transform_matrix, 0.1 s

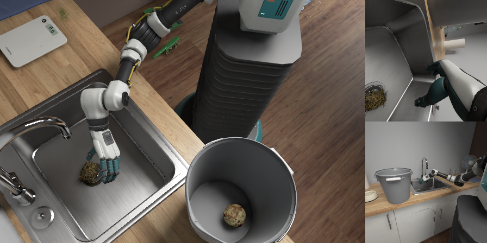R 568 -497 929, 49 -35 -80, 60 80 2, 86, tips 15 -4 124, 21 98 126, 4 97 125, -12 98 121, -28 98 105. Camera 900 -303 1956, -46 5 -89, -8 99 9
matrix: -0.629 0.600 0.494 0.568 0.490 0.800 -0.346 -0.497 -0.603 0.025 -0.797 0.929; gripper: 0.086; thumb: 0.015 -0.004 0.124; index: 0.021 0.098 0.126; middle: 0.004 0.097 0.125; ring: -0.012 0.098 0.121; little: -0.028 0.098 0.105

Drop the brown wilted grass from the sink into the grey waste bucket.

matrix: -0.626 0.621 0.472 0.550 0.502 0.784 -0.365 -0.530 -0.597 0.009 -0.802 0.887; gripper: 0.087
